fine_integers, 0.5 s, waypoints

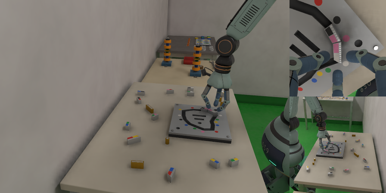R 238 -128 60, 6 -3 -100, -100 0 -6, 31, tips 0 -23 147, 20 12 146, -21 12 147. Base. Camera 574 731 484, -5 -91 -40, -100 5 0
23843,-12838,5961,-22051,22105,-1032,3105,0,-2262,14672,2043,1200,14629,-2111,1196,14714,0,0,0

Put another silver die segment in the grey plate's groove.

24870,-17804,6967,-28796,11699,-713,3006,0,-2340,14680,1949,1103,14630,-1936,1183,14617,46,-2,-2
